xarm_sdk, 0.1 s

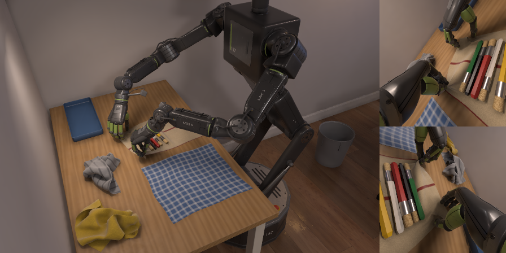R 604 -142 799, -1 -1 -100, 63 78 -1, 44, tips 15 17 125, 21 76 126, 4 76 125, -13 77 122, -27 79 109. L 567 28 813, 0 -1 -100, -88 47 -1, 0, tips 11 -42 125, 22 -47 125, 1 -50 126, -12 -47 122, -28 -49 109. Base. Camera 771 1011 1672, -31 -73 -60, -91 42 -4
right.set_servo_cartesian([603.7, -141.7, 798.9, -179.3, 0.0, 140.9])
right.set_gripper_position(389)
right.move_thumb(14.8, 17.3, 124.6)
right.move_index(21.1, 76.1, 125.8)
right.move_middle(4.2, 76.4, 125.4)
right.move_ring(-12.9, 77.0, 121.5)
right.move_little(-27.4, 79.1, 109.3)
left.set_servo_cartesian([566.9, 28.2, 813.0, -179.5, -0.4, -118.1])
left.set_gripper_position(0)
left.move_thumb(11.2, -42.5, 124.7)
left.move_index(22.2, -47.1, 124.6)
left.move_middle(1.4, -50.2, 125.9)
left.move_ring(-12.5, -46.6, 121.9)
left.move_little(-28.0, -49.0, 109.2)
base.move(0.0, 0.0, 0.0)

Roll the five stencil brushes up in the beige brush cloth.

right.set_servo_cartesian([603.5, -142.0, 796.5, -179.2, 0.0, 140.9])
right.move_thumb(14.7, 17.1, 124.5)
right.move_index(21.0, 76.2, 125.8)
right.move_middle(4.2, 76.5, 125.4)
right.move_ring(-12.9, 77.1, 121.5)
right.move_little(-27.6, 78.5, 108.8)
left.set_servo_cartesian([566.9, 28.2, 813.1, -179.5, -0.4, -118.1])
left.set_gripper_position(2)
left.move_thumb(19.2, -77.8, 106.2)
left.move_index(18.2, -29.7, 116.1)
left.move_middle(4.8, -38.8, 120.0)
left.move_ring(-12.5, -47.0, 121.9)
left.move_little(-27.9, -49.7, 109.2)
